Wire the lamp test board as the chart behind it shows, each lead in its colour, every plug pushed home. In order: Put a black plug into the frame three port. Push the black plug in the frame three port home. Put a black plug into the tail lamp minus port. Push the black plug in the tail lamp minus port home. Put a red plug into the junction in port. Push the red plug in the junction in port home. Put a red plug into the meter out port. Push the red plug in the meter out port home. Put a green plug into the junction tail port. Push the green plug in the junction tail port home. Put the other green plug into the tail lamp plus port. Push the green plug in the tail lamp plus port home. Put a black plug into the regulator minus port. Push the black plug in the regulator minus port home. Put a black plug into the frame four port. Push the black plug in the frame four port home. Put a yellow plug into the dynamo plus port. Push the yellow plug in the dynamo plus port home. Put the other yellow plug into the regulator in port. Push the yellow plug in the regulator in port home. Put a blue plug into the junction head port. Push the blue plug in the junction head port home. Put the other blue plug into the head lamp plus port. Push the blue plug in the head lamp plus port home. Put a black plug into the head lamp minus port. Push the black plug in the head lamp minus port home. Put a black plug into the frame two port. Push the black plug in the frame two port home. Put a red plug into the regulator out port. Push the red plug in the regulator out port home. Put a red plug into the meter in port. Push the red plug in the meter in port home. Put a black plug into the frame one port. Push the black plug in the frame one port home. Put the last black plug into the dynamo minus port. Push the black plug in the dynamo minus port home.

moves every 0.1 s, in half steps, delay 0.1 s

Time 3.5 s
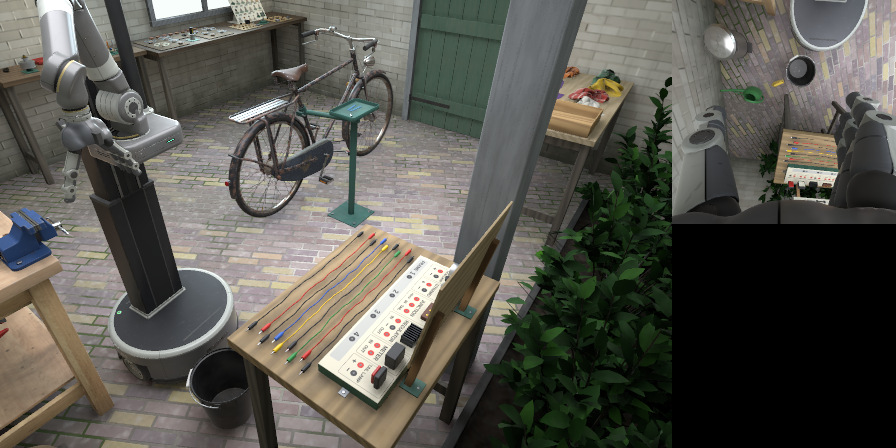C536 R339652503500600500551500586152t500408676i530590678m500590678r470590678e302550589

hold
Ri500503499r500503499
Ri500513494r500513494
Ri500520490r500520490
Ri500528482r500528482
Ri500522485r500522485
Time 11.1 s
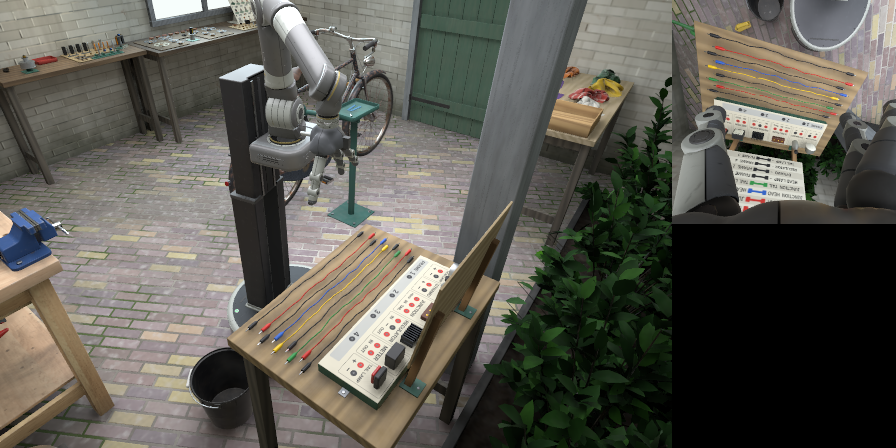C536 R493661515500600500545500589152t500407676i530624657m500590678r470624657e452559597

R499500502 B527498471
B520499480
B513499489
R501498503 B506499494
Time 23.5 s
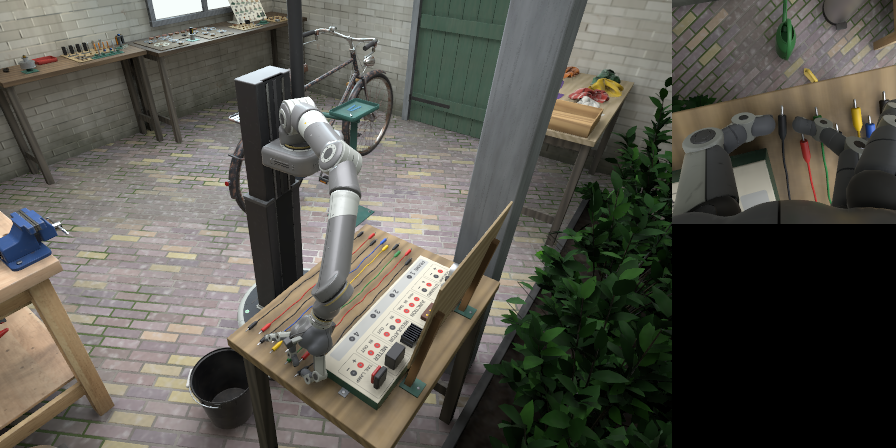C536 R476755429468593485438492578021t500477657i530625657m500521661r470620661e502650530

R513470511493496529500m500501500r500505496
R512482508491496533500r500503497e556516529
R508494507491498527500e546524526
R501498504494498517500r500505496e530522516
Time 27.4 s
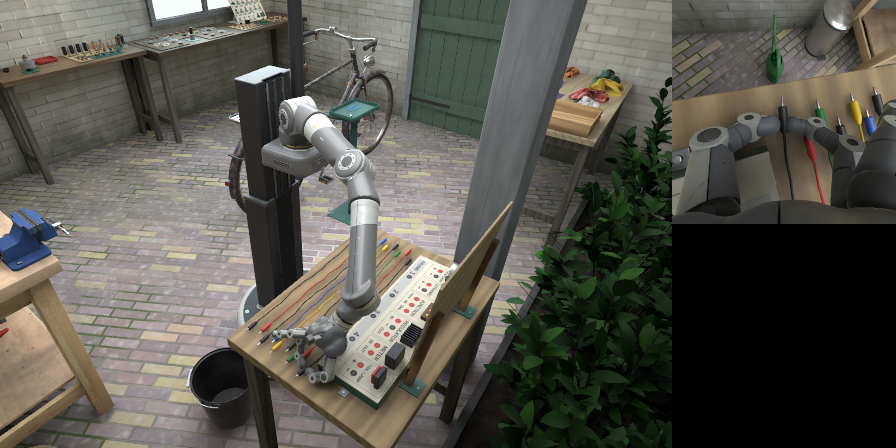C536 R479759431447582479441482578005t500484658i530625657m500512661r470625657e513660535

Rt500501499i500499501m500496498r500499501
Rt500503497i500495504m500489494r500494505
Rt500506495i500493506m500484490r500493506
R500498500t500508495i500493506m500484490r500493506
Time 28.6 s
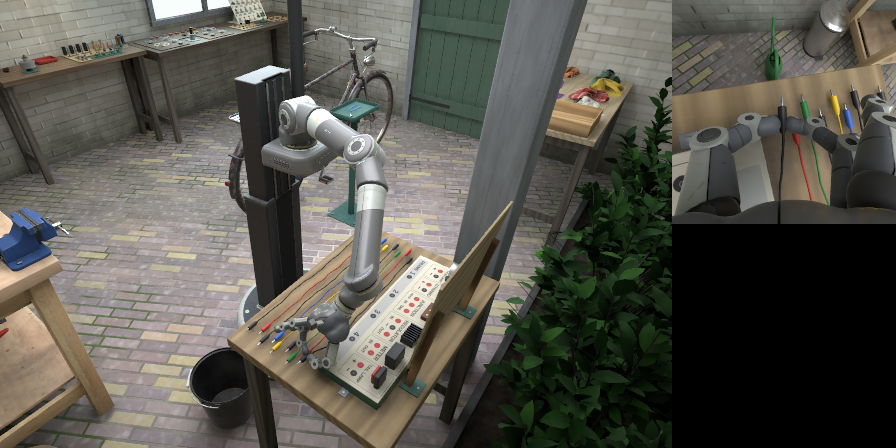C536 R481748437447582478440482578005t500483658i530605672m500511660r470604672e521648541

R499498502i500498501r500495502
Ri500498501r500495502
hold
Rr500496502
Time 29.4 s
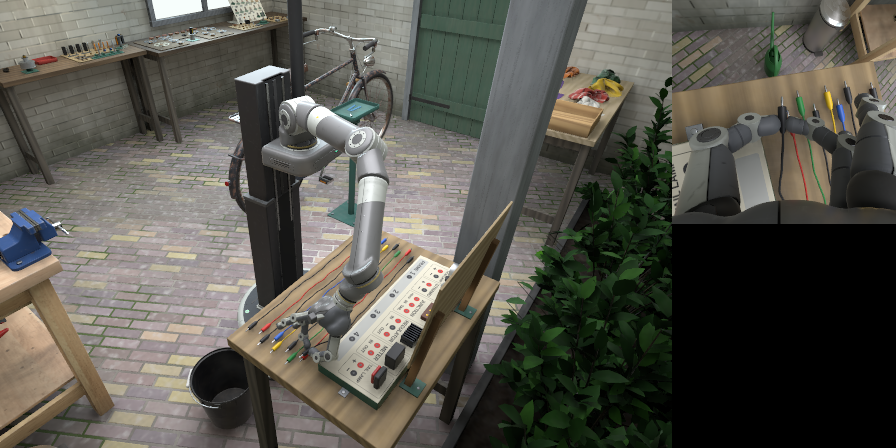C536 R482742438453587483440483578005t500483658i530600675m500511660r470595676e518640540

R526426525526508460500t500506497m500490495
R537434529527508456500t500507496i500498500m500489494
R545450536527508456500t500508495i500497501m500487493
R553466544529508457500t500509495i500497501m500486492
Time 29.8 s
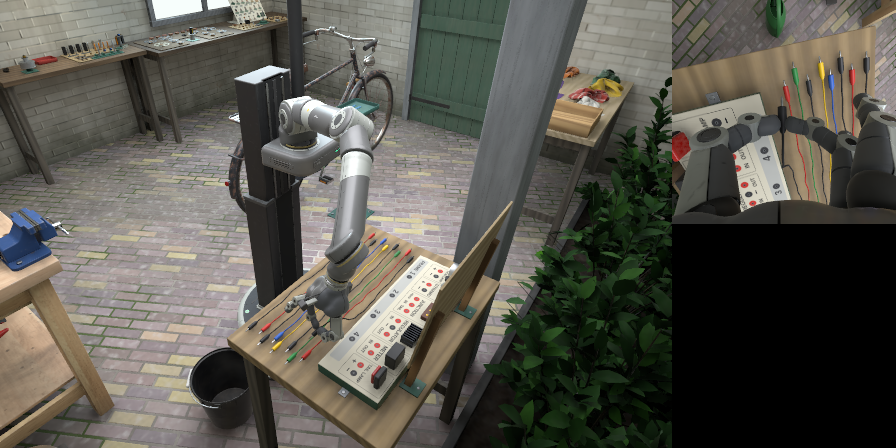C536 R490729445481598503440487579005t500483658i530597675m500511660r470595676e506625536

R557480550529508457500t500510494m500485491
R561490551527508456500
R564492554527510454500
R566494557529510455500
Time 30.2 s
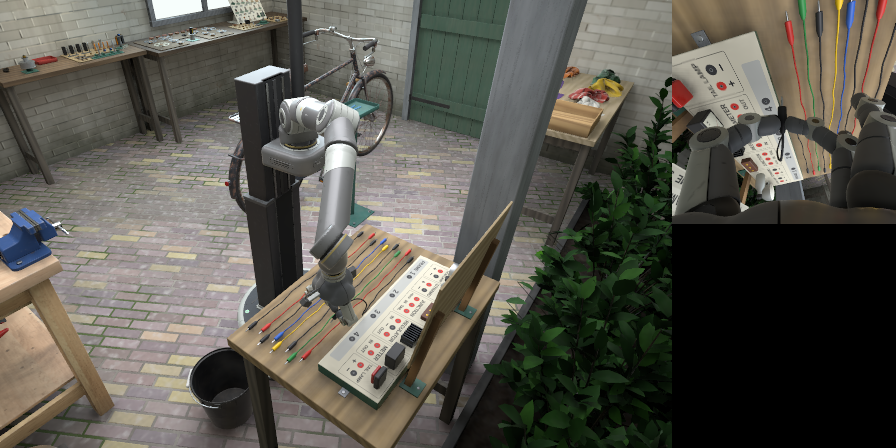C536 R504725457514597522442490580005t500483658i530595676m500511660r470595676e497621533

R564494554529508455500
R564496554527508454500
R562500554527508456500
R552510546526508458500
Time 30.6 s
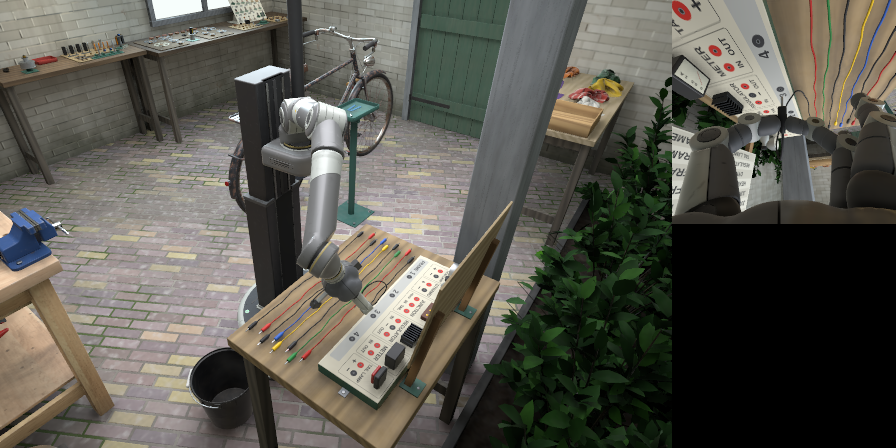C536 R519724469545581538444492582005t500483658i530595676m500511660r470595676e490623530

R541524536525506462500
R529546526517504472500
R521562519510504482500
R513566513508504488500t500509495i500499501m500487493
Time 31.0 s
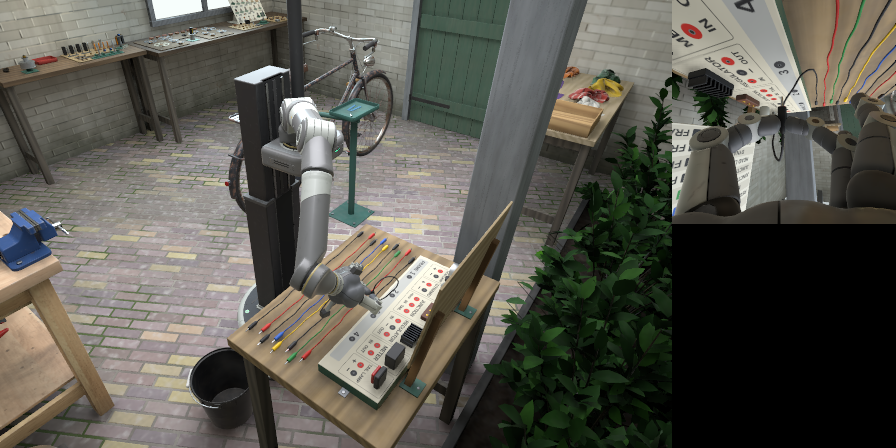C536 R526733475562564546445493583005t500483658i530595676m500511660r470595676e484634526

R504560506505502491500t500506497i500498501m500492496r500499500
R498540499t500505497m500493496
R500516500i500499500
R502502501500500500500r500501500
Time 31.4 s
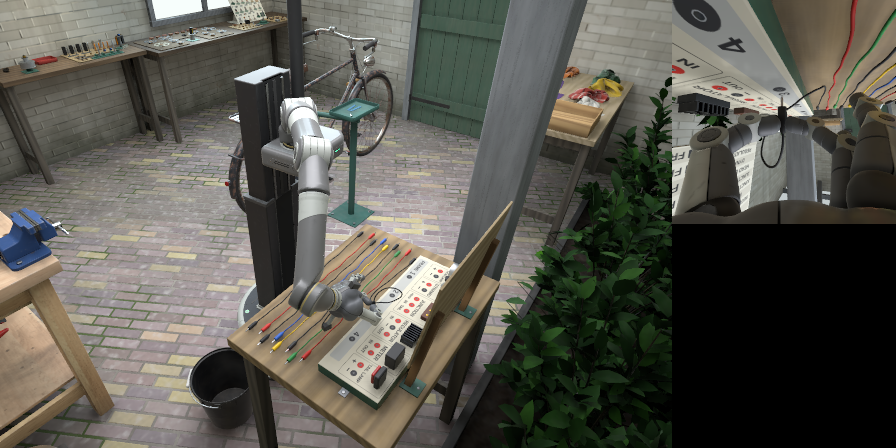C536 R527742476565560547445493584005t500483658i530593677m500511661r470593677e482643524

Ri500501500
hold
hold
R499500502
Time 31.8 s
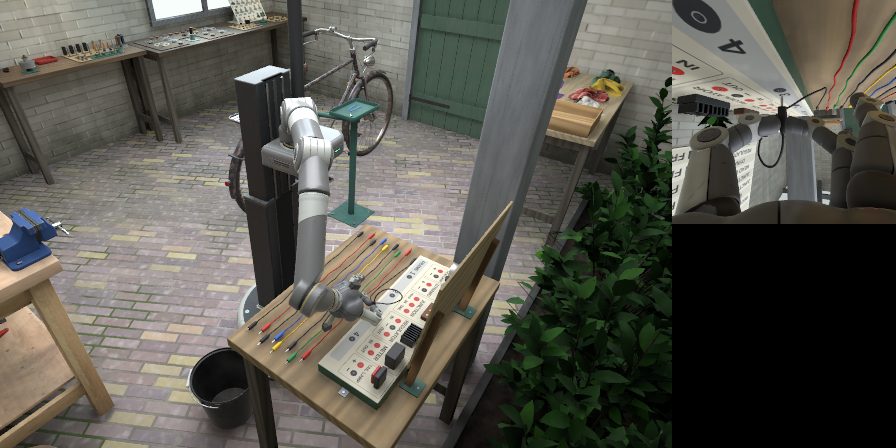C536 R527742476564560547445493583005t500483658i530595677m500511661r470595677e482643524

hold
hold
hold
hold
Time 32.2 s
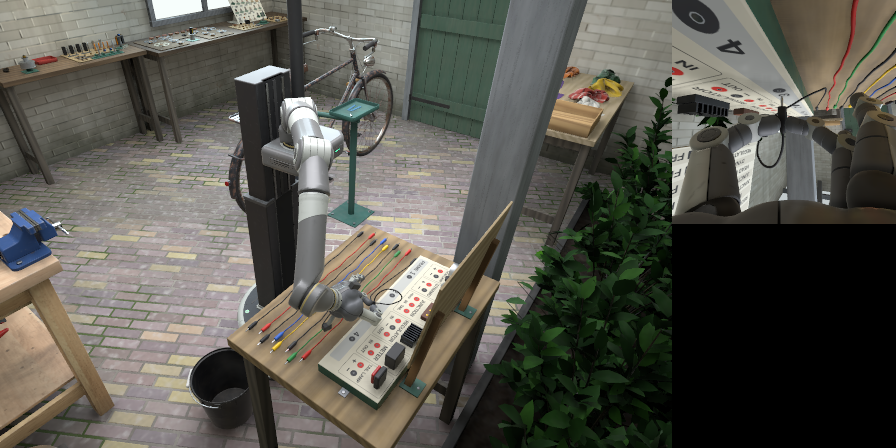C536 R527742476564560547445493583005t500483658i530595677m500511661r470595677e482643524

hold
hold
hold
R503506497504500495500
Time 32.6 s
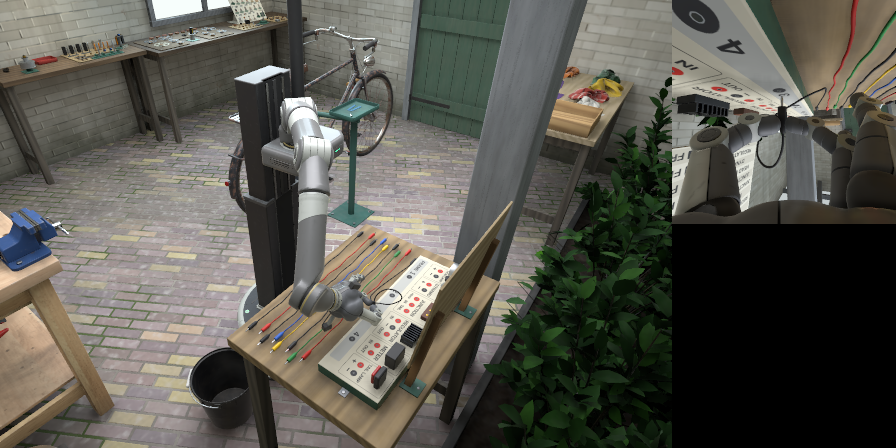C536 R527742476564560547445493583005t500483658i530595677m500511661r470595677e482643524

R506510496507502492500
R501512496506502494500m500492496
R501508498m500493496
R499508502
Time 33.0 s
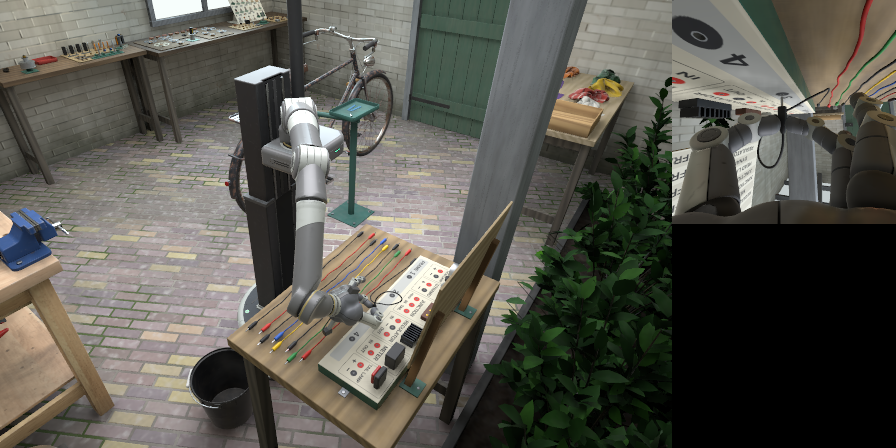C536 R528744475567556549446492584005t500483658i530595677m500511661r470595677e480650523

R499508502
R500506500
hold
hold
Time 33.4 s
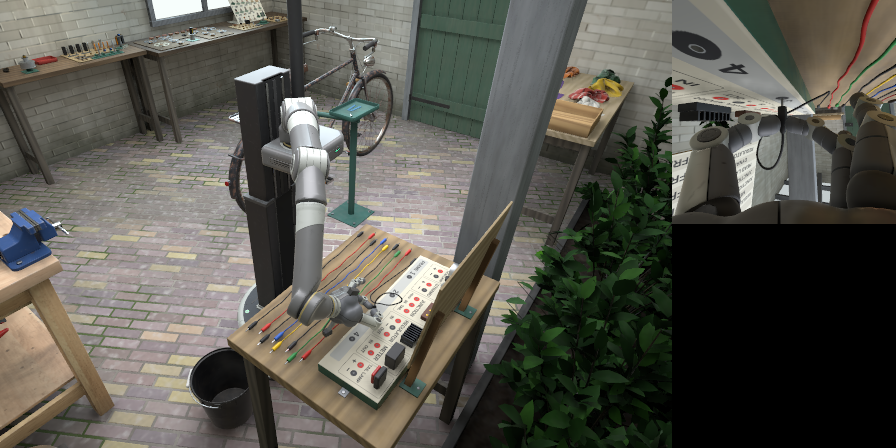C536 R528745475567556549446492584005t500483658i530595677m500511661r470595677e480651523

R500502500501500498500m500492496
R498502499503500497500t500507496m500490495
R496502499503500497500m500490494
Rt500508495m500487493
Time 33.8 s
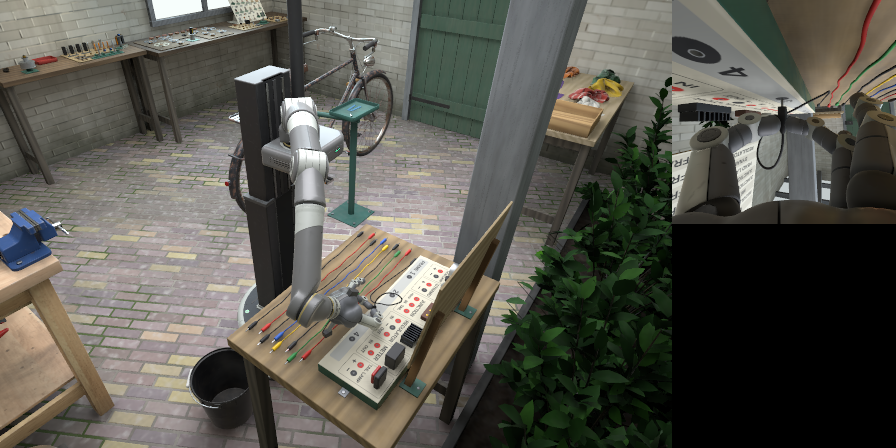C536 R527745475568554550446492583005t500484658i530595677m500511661r470595677e479653523

R498504499501500498500t500510494m500485491
R498506499t500511493m500483489
R500506500t500509494m500485491
R499508502t500511493m500483489
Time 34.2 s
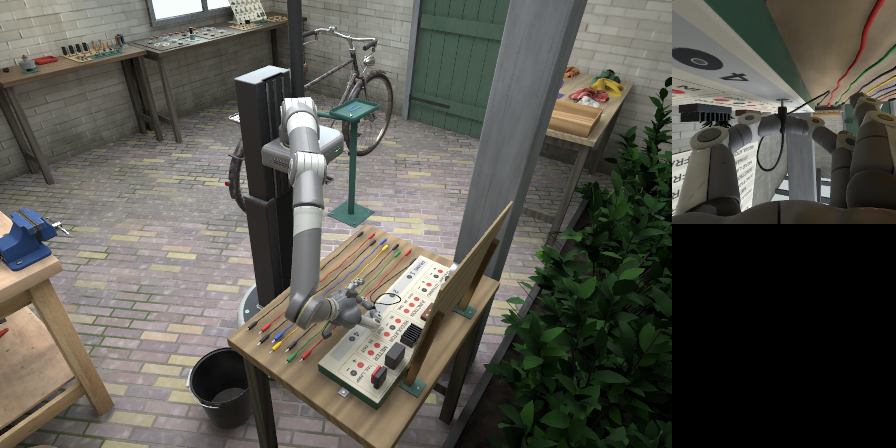C536 R527745475569553550445492583005t500484658i530595677m500512661r470595677e478655523

R501508503t500512493m500481488
R500508500t500513492m500479486
Rt500514491m500478485
hold
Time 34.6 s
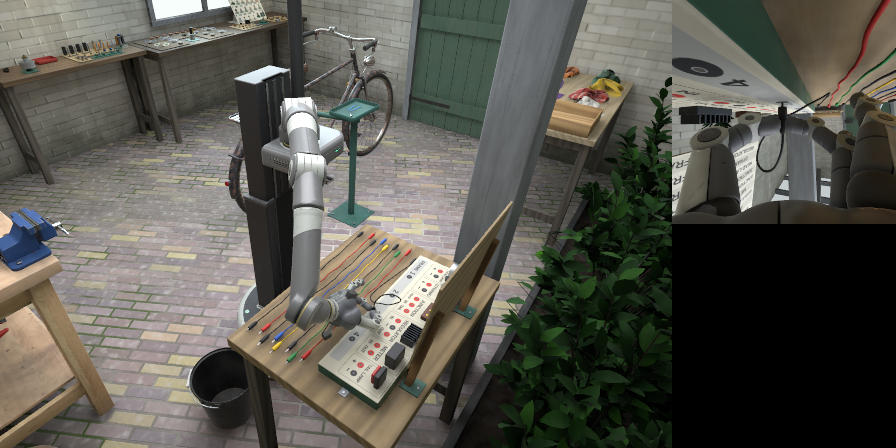C536 R527746475569553550445492583004t500484658i530595677m500512661r470595677e478656523

hold
Rt500511494m500483490
R499502502t500504498m500494497
Rt500499500m500501500
R499500502497500501500t500498500m500502500
